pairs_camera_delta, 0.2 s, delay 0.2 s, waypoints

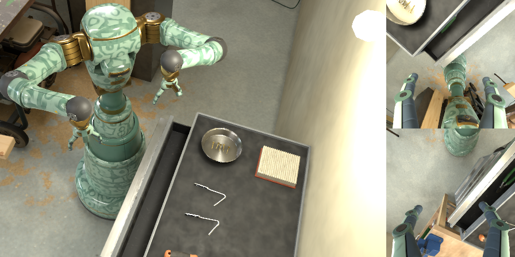R -321 48 1200, -12 58 80, 93 -22 30, 77, tips 0 -44 97, 0 44 97. L -85 -103 1344, -12 58 81, -87 33 -36, 83, tips 0 50 96, 0 -49 97. Camera 2196, 12 -58 -80

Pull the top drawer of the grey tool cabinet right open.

R: position x=+51 y=+37 z=+68 rotation rx=-1.9 ry=+8.3 rz=+11.3 grip=-22 thumb thumb_x=+0 thumb_y=+11 thumb_z=+1 index index_x=+0 index_y=-18 index_z=+1 | L: position x=+0 y=+0 z=+1
